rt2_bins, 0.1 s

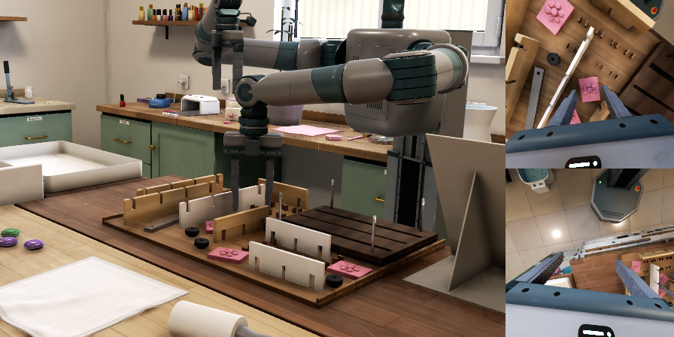R 468 -232 273, 0 0 -100, 0 100 0, 128. L 613 224 48, 0 0 -100, -86 51 0, 62. Base. Camera 1249 1432 425, -46 -87 -21, -89 46 3

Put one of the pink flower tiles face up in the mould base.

0 128 128 128 128 128 128 0 128 129 124 128 128 128 131 128 128 128
